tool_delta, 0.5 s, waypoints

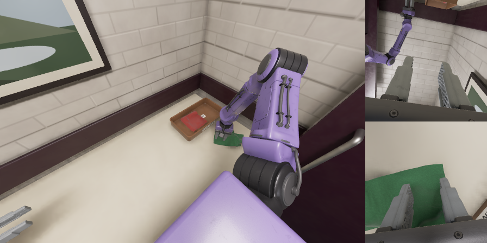R 240 692 473, 0 100 -1, -97 0 26, 40. L -489 497 41, 76 9 65, -65 0 76, 38. Base. Head -40 49. Camera 749, 0 75 66, 100 0 0

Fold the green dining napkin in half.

R497502544 L500500500 B500500500
